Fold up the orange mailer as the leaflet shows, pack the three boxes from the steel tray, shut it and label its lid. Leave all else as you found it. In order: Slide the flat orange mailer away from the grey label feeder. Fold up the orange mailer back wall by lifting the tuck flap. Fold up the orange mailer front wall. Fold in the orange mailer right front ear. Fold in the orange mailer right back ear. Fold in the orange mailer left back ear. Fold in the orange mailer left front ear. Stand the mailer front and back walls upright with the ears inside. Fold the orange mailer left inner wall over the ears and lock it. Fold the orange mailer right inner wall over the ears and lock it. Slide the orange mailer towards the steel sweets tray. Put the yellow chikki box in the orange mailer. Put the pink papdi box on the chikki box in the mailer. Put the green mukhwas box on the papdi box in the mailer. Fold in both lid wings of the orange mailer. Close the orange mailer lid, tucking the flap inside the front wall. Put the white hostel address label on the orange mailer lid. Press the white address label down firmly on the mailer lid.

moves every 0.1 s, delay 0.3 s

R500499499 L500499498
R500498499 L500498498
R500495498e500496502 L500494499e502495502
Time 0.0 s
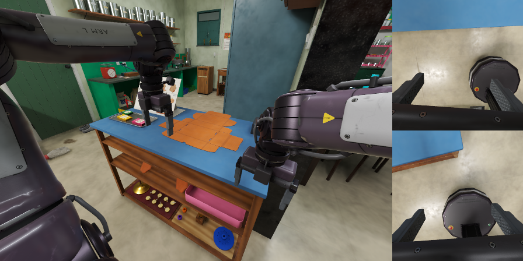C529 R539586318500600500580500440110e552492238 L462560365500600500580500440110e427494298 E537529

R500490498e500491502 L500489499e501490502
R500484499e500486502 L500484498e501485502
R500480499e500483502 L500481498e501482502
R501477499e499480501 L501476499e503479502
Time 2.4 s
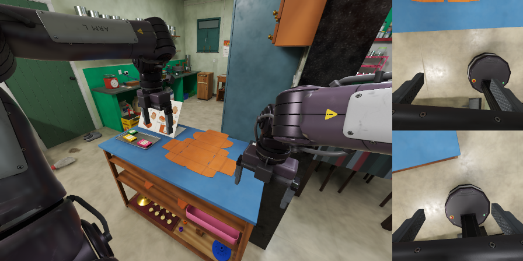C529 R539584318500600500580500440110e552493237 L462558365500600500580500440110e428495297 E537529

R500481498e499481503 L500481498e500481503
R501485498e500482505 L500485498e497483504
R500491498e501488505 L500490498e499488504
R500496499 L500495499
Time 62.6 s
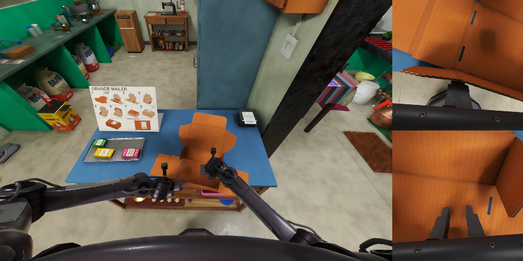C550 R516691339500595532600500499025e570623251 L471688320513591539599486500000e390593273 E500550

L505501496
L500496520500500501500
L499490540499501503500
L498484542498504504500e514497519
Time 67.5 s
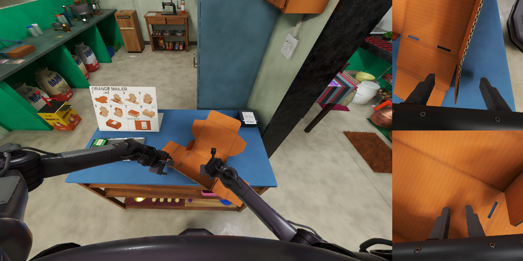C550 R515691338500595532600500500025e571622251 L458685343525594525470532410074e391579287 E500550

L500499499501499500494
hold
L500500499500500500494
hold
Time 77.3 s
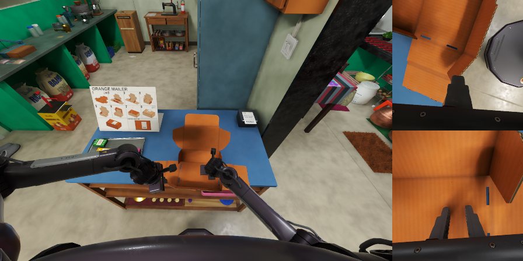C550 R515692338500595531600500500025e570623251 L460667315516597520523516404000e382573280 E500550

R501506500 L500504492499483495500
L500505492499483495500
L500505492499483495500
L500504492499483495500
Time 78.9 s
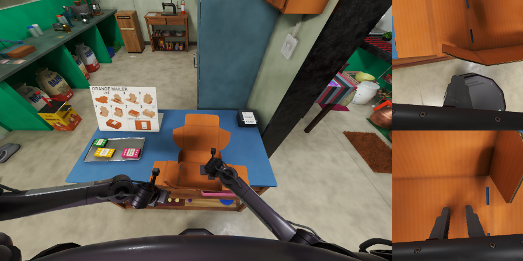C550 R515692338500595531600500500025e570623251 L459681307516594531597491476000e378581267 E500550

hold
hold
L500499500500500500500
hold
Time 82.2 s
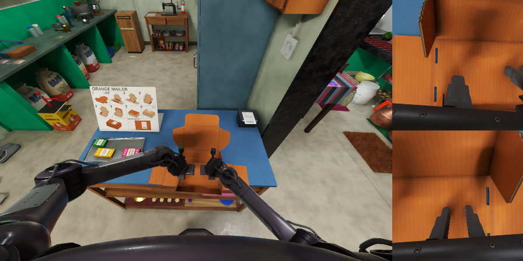C550 R515692338500595532600500500025e570623251 L483682337510595529599494485000e407595289 E500550

L495488504496517504500
L495489503497517504500
L495490502497518504500
L495491502497518503500
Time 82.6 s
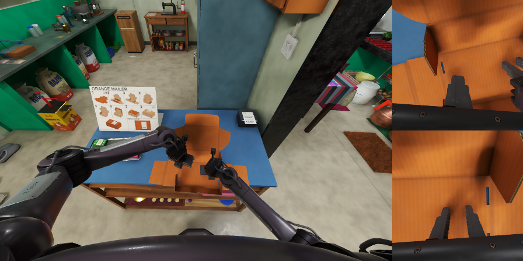C550 R515692338500595532600500500025e570623251 L481672342508598520592500461000e410589295 E500550

L495492503497517502500
L496494503497517502540
L496495502497517502540
L496496502497517502540
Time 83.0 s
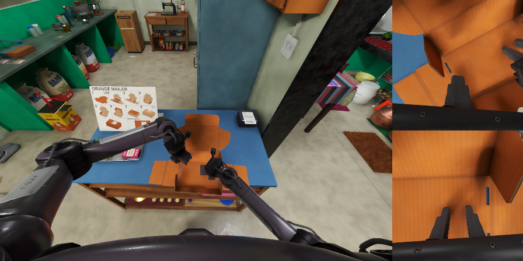C550 R515692338500595532600500500025e570623251 L479667343508599514578502438000e410584298 E500550

L496498502497518501540
L496499502497518500540e503491506
L496501502497517500540e503488507
L496501502497517500540e505486508
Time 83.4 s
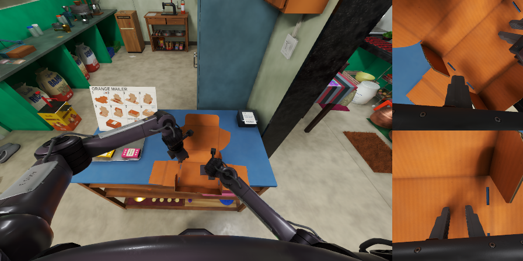C550 R515692338500595532600500500025e570623251 L477665344508599507559501420003e411581300 E500550

L496501502497518499540e506489507
L497501502496518499540
L496502501496517499535
L496502502497517500500
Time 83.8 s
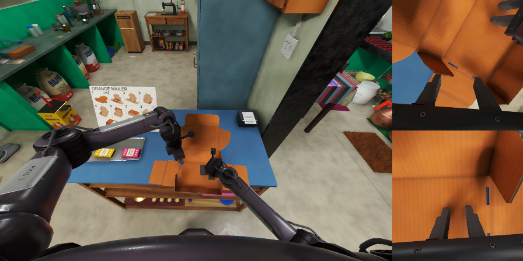C550 R515691338500595532600500500025e570623251 L475665345509600500536497407061e412576303 E500550

L496502502497518500500
L497501501497517499500
L497500501498510499500
L499500500
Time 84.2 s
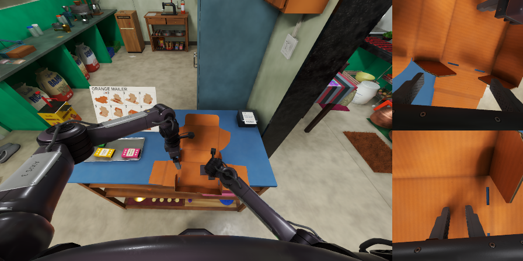C550 R515692338500595532600500500025e570623251 L473666346509599492509491401110e416574305 E500550

hold
hold
L500506497498500501500
L500511493496500501500e510500503
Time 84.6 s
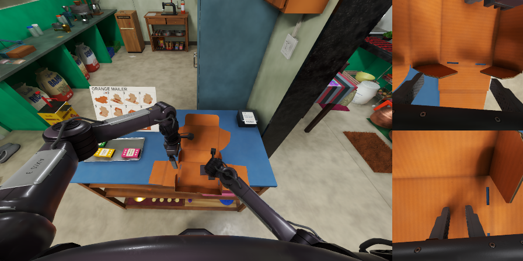C550 R515692338500595532600500500025e570623251 L472667346508599488493488401110e418573306 E500550

L499508485499500500500e496497500
R501503499499500500511 L499503477503500500500e481499494
R502487499 L498504472e479503491
R502468499501500500500 L498506475501499500496
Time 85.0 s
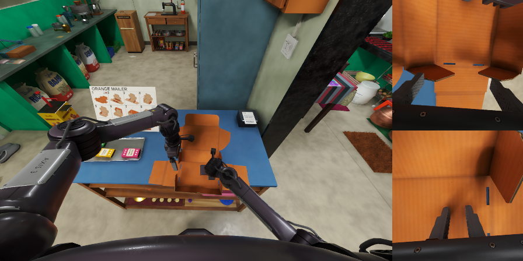C550 R515691338500595532600500500025e570623251 L472670344508599485493485401110e420573307 E500550

R504458496504501500500 L498507484503499500500
R509460492507502499500 L499507493505499500469
R514463488511503499500 L500507501504500500500
R517467485514503499500 L500506507502500500460
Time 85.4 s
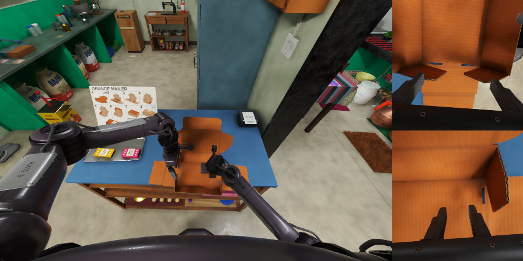C550 R516682337500595532600500500036e570623248 L472671334508599490494490401110e412573303 E500550

R522478485515502500500 L501508506500500500460
R526488486514502500500 L501509503500500500460
R518495491509501500500 L500510502502499500462
R507501497 L500511501503499500473
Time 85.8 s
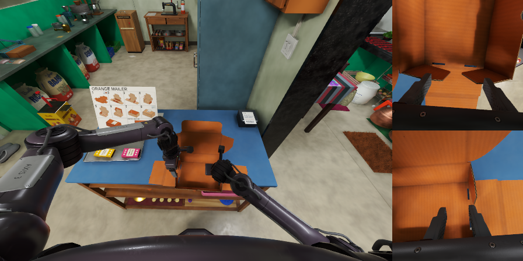C550 R522667332503587548600500496036e586617247 L472673336508600496494497400079e409574302 E500550

R499513503 L499509499502500499500
R498525507 L498506498501500499486
R500530510 L498507497500500500500
R501530510 L499506498
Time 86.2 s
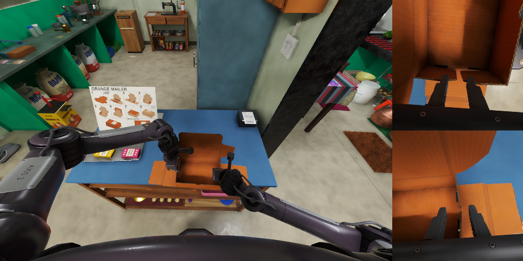C550 R528666329503582558600501494036e602605252 L472676337508600499494500400029e409576302 E500550

R501530509 L499506498
R500528508500500500464
R500519506
R500509503
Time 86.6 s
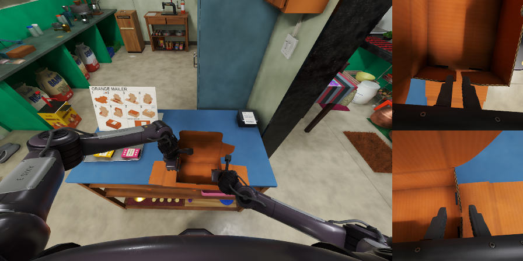C550 R528680334503582557600500494036e598609253 L472677337509600500494500400014e409576301 E500550

hold
hold
hold
hold
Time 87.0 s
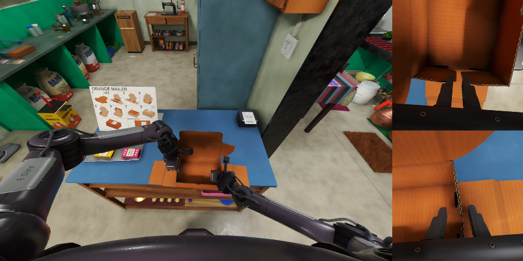C550 R528687337503582557600500494028e594611254 L472677337509600500494500400014e409576301 E500550

hold
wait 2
L498492497501497500500
L496481495503493499540
L494481494505488498540
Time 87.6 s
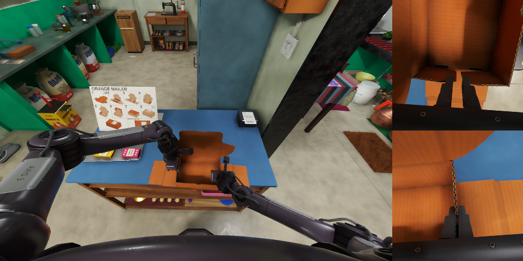C550 R528687337503582557600500494003e594611254 L472677337509600500494500400014e409576301 E500550

L492489493506485498540
L492494492507484498540
R499500498 L492494493507484497535
R499500495500499500500 L492495493507483497500e483499487
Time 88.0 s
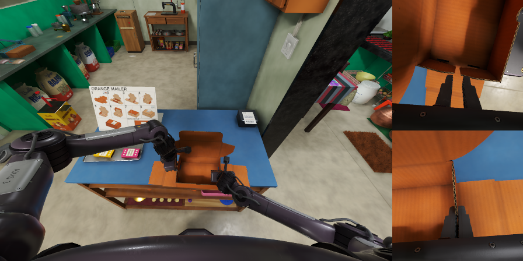C550 R529687336503582557600500494003e595611253 L470671335510599506508506400018e403575298 E500550

R499500491500498500500 L491495493507483498500
R500500489500497500500 L491495492507484498500
R500500489500497500500 L491495492507484497500
R500500493 L491496492507484496500
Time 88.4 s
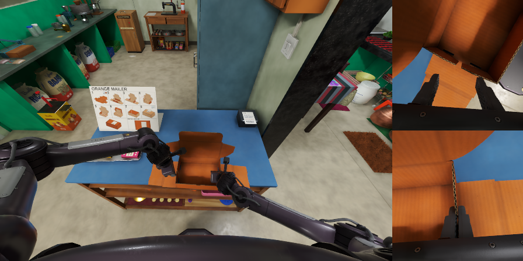C550 R528687335503582557600500495003e595611253 L466669332511597520533515407060e395575292 E500550

L490497492506484496500
R500500499 L489499491506484495500
L489501491506485494500
L487503490506486492500
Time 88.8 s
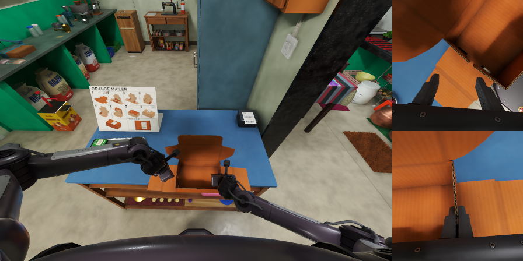C550 R528687332501582557600500498003e597610252 L462667329509594532556522420060e388576286 E500550

L486505489506486491500
L486506488506486490500
L486507488506487489500
L486507488506487489500
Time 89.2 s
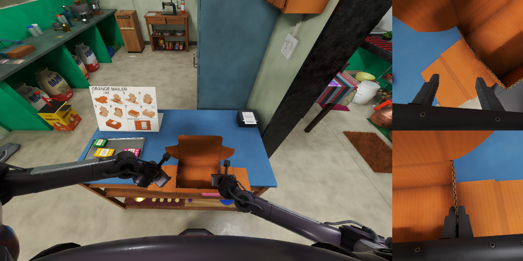C550 R528687332501582557600500498003e597610252 L457668325510590542575522437060e381576276 E500550

L485507489506486489500
L485506489506486489500
L485506489506486489500
L485507489506486489500e497501490
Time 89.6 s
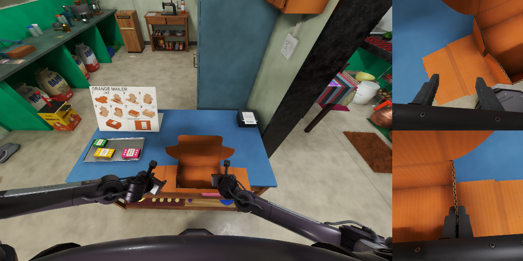C550 R529687332501582557600500498003e597610252 L450671320514584552589513456060e374574265 E500550

L485508489506487489500
L484510490506488489500
L484514489507488488500
L484518488507489486500
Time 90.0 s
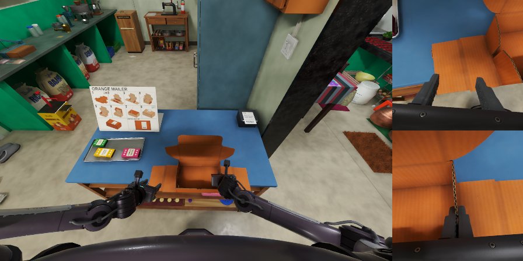C550 R528687332501582557600500498003e597610252 L444674316515577562597500476060e372574258 E500550

L484521488507491486500
L485524490507492487500
L487528492506493489500
L492535497504496493500e518530504
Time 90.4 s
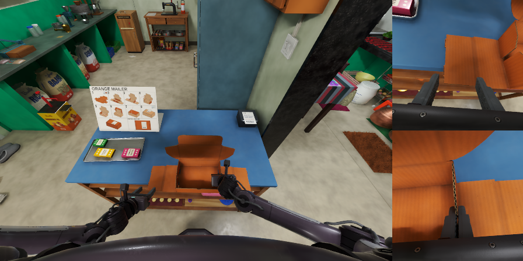C550 R528687332501582557600500498003e597610252 L436681311518568571598483492060e373578254 E500550

L496541504502498497500e522532508
L500534518501499499500e520525510
L501523528e515516511
L500511522
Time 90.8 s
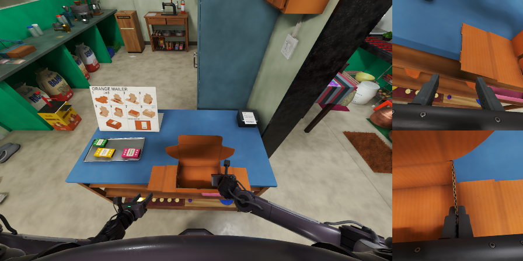C550 R529687332501582557600500498003e597610253 L431696309521559578595469498060e378589254 E500550

hold
L500499499
hold
hold
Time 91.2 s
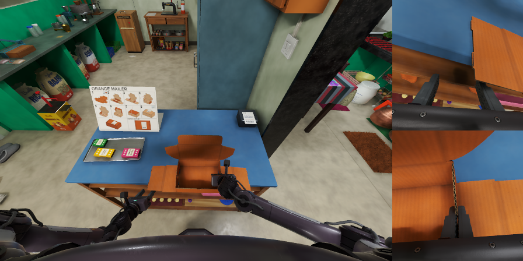C550 R528687332501582557600500498003e597610252 L431704317521559578595469498060e385597258 E500550

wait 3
R501500499
hold
hold
L498479500500500498500
L497459500500500495500
L502452501500500494500
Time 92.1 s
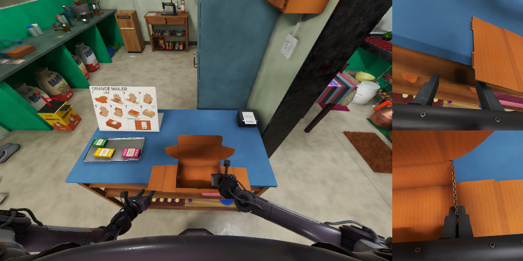C550 R529687332501582557600500498003e597610252 L431704317521559578595469498060e385596258 E500550

L510453500500501495500e481468496
L518456500499501495500
L525461500498501494500
L531466500498501494500
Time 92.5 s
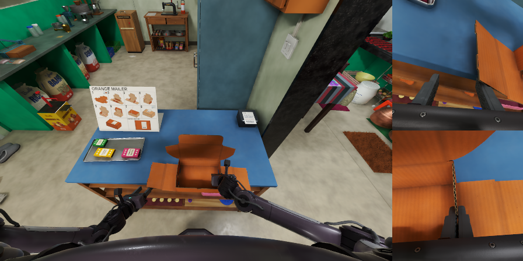C550 R529687332501582557600501498003e597610252 L431691318524558578593464499060e377586255 E500550

L535470500498501495500
R501500499 L537476500498501495500
L538482499498502494500
L540488499497502494500e507509513
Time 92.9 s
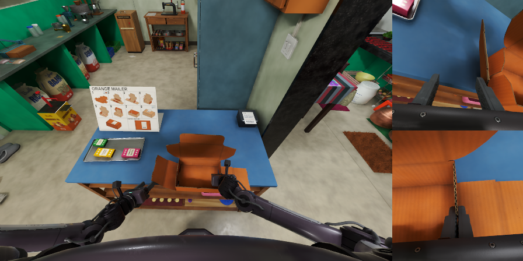C550 R529687332500582557600501498003e597610252 L441674318529558576590456499060e372577254 E500550

L539494499496502495500
L530499501494504497500
L520501501492506498500
L515502501491506499500
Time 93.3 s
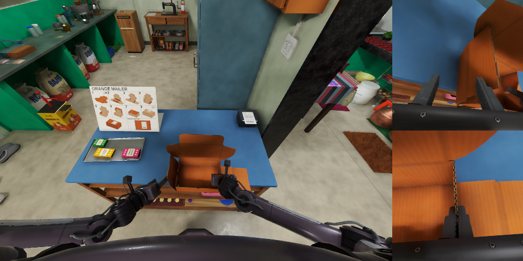C550 R529687332501582558600501498003e597610252 L457666318536558573586449498060e374578257 E500550

L514504501490506500500
L515505502491506501500
L515507503491506503500
L514510503490506504500
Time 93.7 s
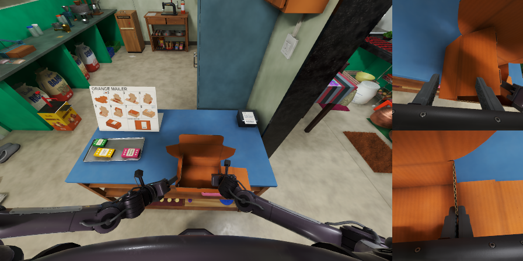C550 R529687332501582557600501498003e597610252 L467666319543565563584446498060e375579261 E500550

L512512504490505504500
L509515504491505504500
L507516504491505504496
L502514505494503507500e514503520
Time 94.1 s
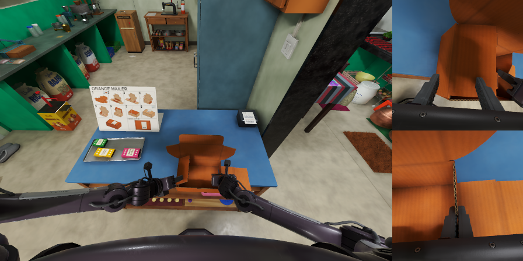C550 R529687332501582557600500498003e597610252 L473669320545574549586449498060e377579267 E500550

L500511508498501509500
L499510508500500511500
L498510508501499511500
L499511510502499511496
